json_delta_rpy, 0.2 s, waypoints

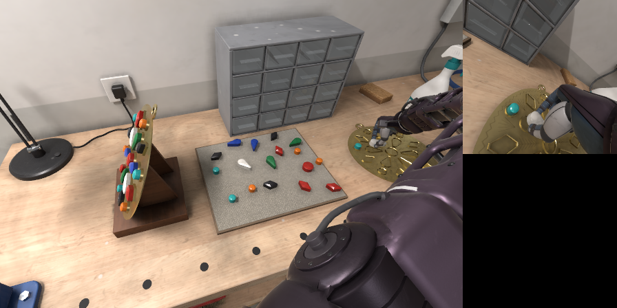R 183 -738 923, 0 0 -100, 61 -79 0, 10, tips 13 23 104, 13 53 105, 6 38 53, -8 36 47, -18 35 43. Base. Head -43 46. Camera 108 -59 1407, 51 -47 -72, -68 -73 0

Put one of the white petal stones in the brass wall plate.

{"arm": {"position": {"x": 0.1, "y": -0.5, "z": -2.4}, "rotation": {"roll": -0.2, "pitch": 0.1, "yaw": -0.1}, "grip": 0.00, "thumb": {"thumb_x": 1.3, "thumb_y": 15.8, "thumb_z": -4.6}, "index": {"index_x": 2.4, "index_y": -14.9, "index_z": -4.9}, "middle": {"middle_x": 0.0, "middle_y": 0.0, "middle_z": -0.1}, "ring": {"ring_x": -0.1, "ring_y": -0.3, "ring_z": 0.2}, "little": {"little_x": 0.5, "little_y": -0.4, "little_z": 0.7}}, "base": {"forward": 0.2, "left": 0.4, "turn_left": 0.1}, "head": {"pan": 0.1, "tilt": 0.0}}
